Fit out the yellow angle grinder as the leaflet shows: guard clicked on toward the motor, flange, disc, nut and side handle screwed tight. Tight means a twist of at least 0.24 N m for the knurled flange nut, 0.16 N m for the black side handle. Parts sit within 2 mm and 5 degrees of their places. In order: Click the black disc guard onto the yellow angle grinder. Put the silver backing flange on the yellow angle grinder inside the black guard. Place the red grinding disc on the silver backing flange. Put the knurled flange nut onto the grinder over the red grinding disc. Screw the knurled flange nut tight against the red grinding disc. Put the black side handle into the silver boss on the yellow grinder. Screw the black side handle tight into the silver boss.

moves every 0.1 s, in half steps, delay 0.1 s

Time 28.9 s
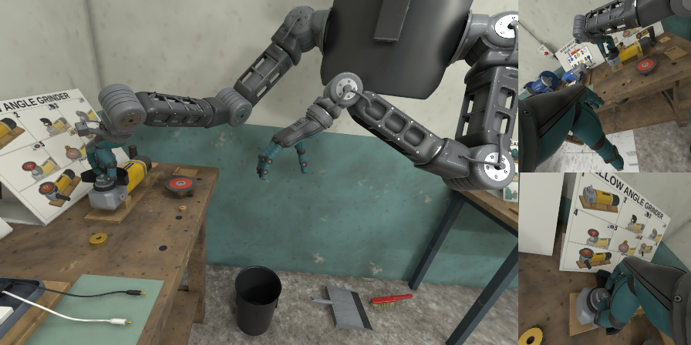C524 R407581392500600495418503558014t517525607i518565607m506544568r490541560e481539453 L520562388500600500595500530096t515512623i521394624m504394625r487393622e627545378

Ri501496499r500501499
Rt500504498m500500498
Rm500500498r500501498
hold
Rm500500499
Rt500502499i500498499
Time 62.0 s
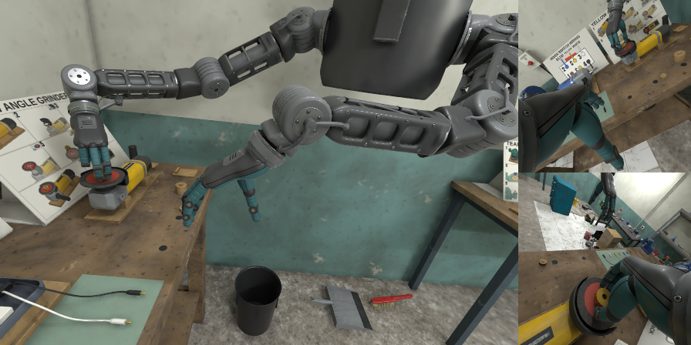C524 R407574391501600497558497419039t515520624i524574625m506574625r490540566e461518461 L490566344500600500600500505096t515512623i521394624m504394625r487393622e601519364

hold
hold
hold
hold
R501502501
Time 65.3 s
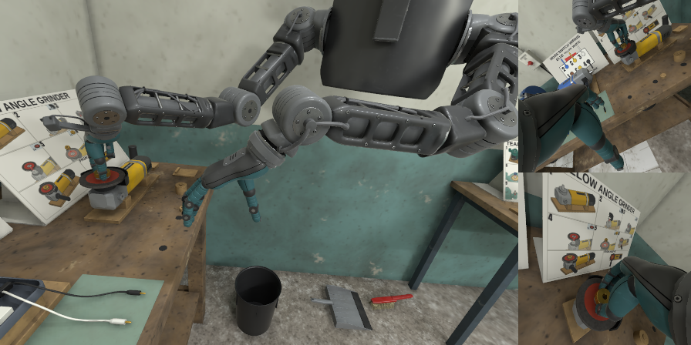C524 R407575390497600503447496585027t514526624i524567625m506569625r490543556e488534434 L490566344500600500600500505096t515512623i521394624m504394625r487393622e601519364

R497498500500562500500
R499498499500534500500
R500498500
hold
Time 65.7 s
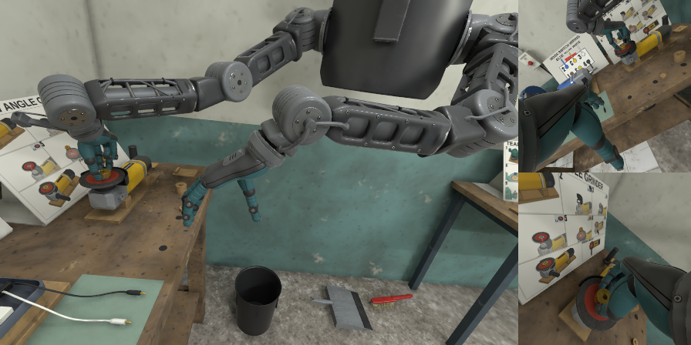C524 R406575390499600504481496598027t514526624i524567625m506569626r490543556e480516423 L490566344500600500600500505096t515512623i521394624m504394625r487393622e601519364

hold
Rt505532488i498483495m500482493
R499498499500494500500t502514496i499493498m500492497
R499500499500470500500t500499500i500501500m500501500
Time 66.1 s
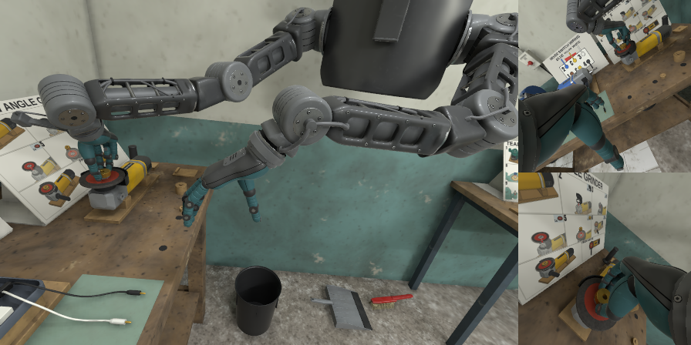C524 R407575390499600504481496598027t514526624i525567625m506569626r490543556e480516423 L490566344500600500600500505096t515512623i521394624m504394625r487393622e601519364

R500500500500444500500t499497500i499503500m500503500
R503500500501418501500t500496500i500504500m500504500
R503500500501404501500t500494500i500506500m500506500r500499504e535598590
R504502502501392501500t500496500i500504500m500503500r500497506
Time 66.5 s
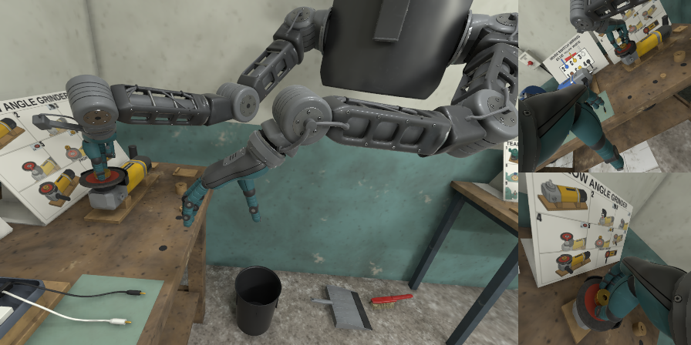C524 R406574390497600503442496581035t514522624i524571626m506573626r490543556e486530430 L490566344500600500600500505096t515512623i521394624m504394625r487393622e601518364

R503502503500384500500m500500499r500497507
R503502503501378499500t501500501r500499505
R500500503501376499500m500499500r500500504e488528628
R498500504500376500500t501501500
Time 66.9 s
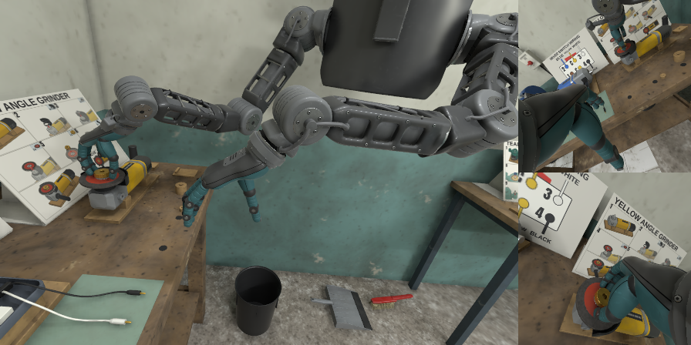C524 R407574390496600502401496513041t515519625i524574626m506574625r490540564e490545453 L490566344500600500600500505096t515512623i521394624m504394625r487393622e601518364

R498502504500376500500t500501500
R498502504499378499500r500500501
R497502503499382499500t499501500
R497502506499388499500i500499500
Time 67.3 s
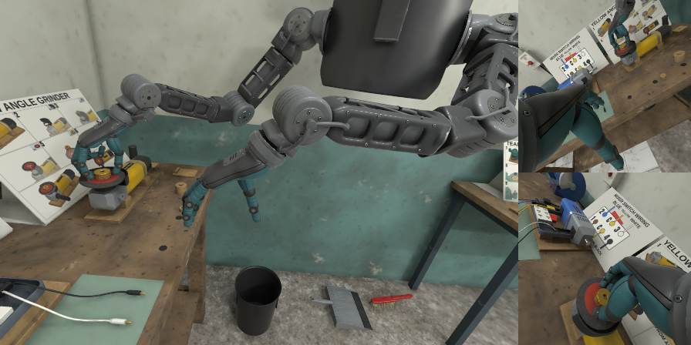C524 R408574390496600499426497433040t516520625i524574626m506574625r490540566e483544475 L490566344500600500600500505096t515512623i521394624m504394625r487393622e601519364

R497502506499392499500
R496502504500392497500
R496502504500390497500
R494502503500390497500
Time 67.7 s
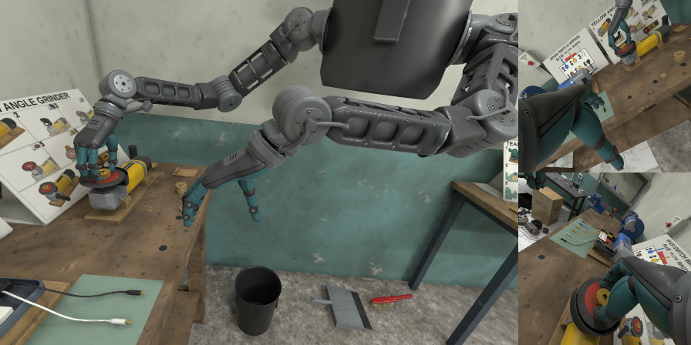C524 R408574391498600498493498400039t516520625i524574626m506574625r490540566e472533480 L490566344500600500600500505096t515512623i521394624m504394625r487393622e601519364

R496502501500400497500
R497502503500418497500
R500502503500450497500t498500500
hold
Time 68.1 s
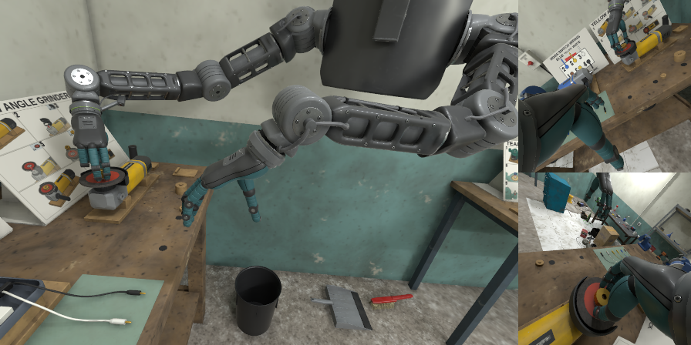C524 R407574391500600497554497416038t516520625i524573626m506574625r490540566e463521463 L490566344500600500600500505096t515512623i521394624m504394625r487393622e601519364

hold
Rt499499500i499500500
R500502500500500500500i499501500
Rt499499500
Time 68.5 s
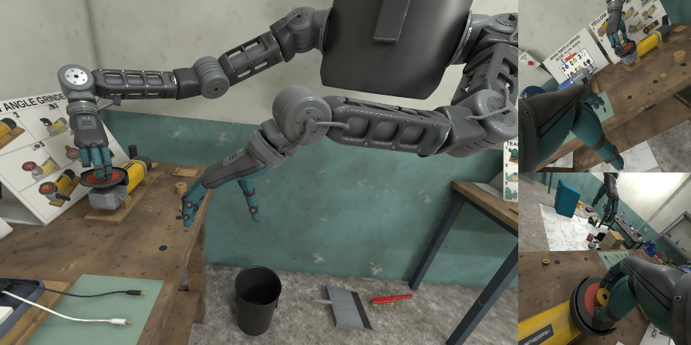C524 R407574391501600497558497418038t514520625i523573625m506574625r490540566e462519460 L490566344500600500600500505096t515512623i521394624m504394625r487393622e601519364

Rt500499500
Rt500505500i501495500m500495500
hold
R499502501501502499500i500495500m500495500
Rt500505500i500494500m500499500
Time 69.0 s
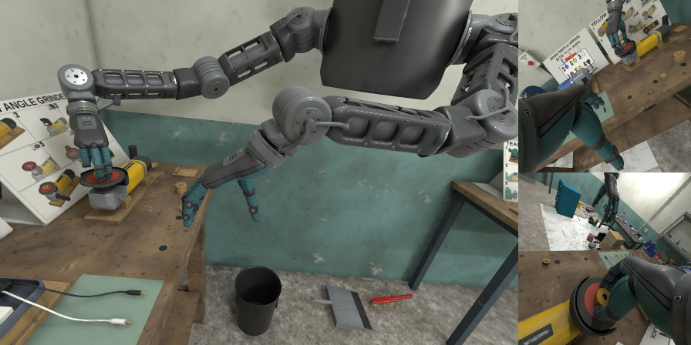C524 R407574391501600497558497419033t515522625i524570626m506571626r490540566e462519460 L490566344500600500600500505096t515512623i521394624m504394625r487393622e601519364

R500502500500504500500t501506499i499497499m500497499
Rt502521494i499490497m500490496r500500498
R500502503500516500500t504535487i498484495m500483493r500500497
R500502500499538499500t505538484i498481494m499481492r500500497
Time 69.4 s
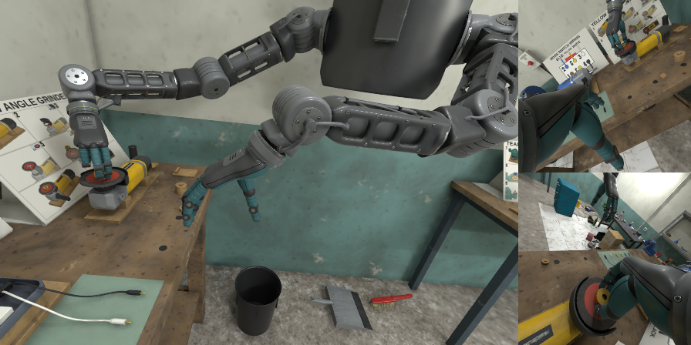C524 R407574391501600497557497418030t515524625i524568625m506570625r490540566e462519460 L490566344500600500600500505096t515512623i521394624m504394625r487393622e601519364

R500502500499566499500t505538484i497480493m499480492r500500497
R501502499499590499500r500500497e539560586
R501502499500606500500r500500497e555568577
R500502500497610500500r500500497
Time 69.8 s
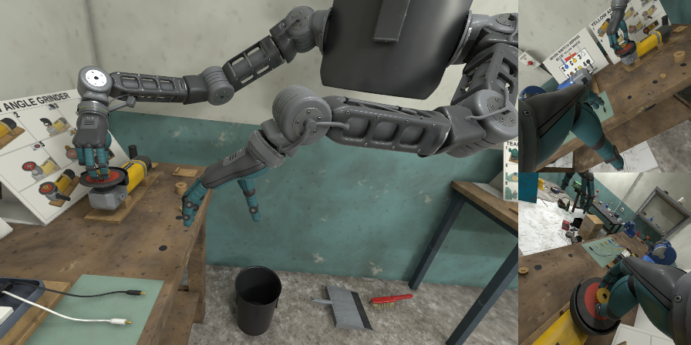C524 R407574391500600498521498402027t515526624i524568625m506569625r490540562e466527473 L490566344500600500600500505096t515512623i521394624m504394625r487393622e601519364

R499502499497610500500e555554536
R499502499497608500500r500501497
R500502497499608501500
R499502499499612501500e557546450
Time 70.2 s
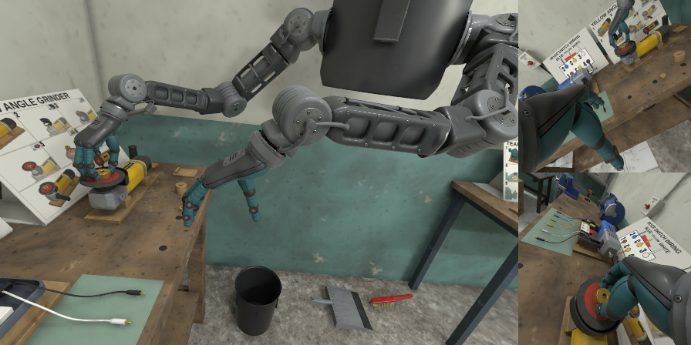C524 R407575391498600498448497414027t514526624i524568625m506569625r490540558e477538481 L490566344500600500600500505096t515512623i521394624m504394625r487393622e601519364

R499502499499618501500r500501499
R497502497499622501500
R496502498500624503500
R496502498501624501500r499501499
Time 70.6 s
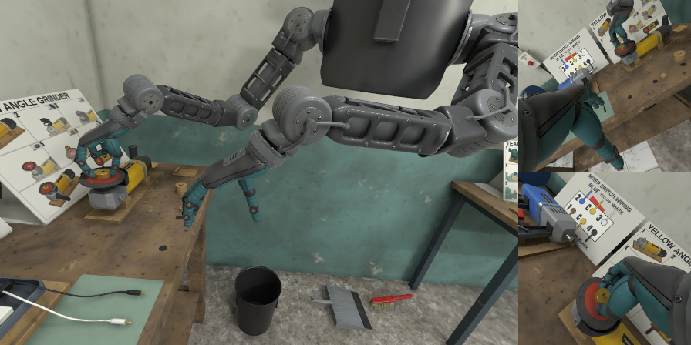C524 R407575390497600499403497477027t514526624i524567625m506569625r490542556e488546467 L490566344500600500600500505096t515512623i521394624m504394625r487393622e601518364

R497502500501626501500e503464374
R497500500501624501500
R496500501500620503500
R497500500501608501500
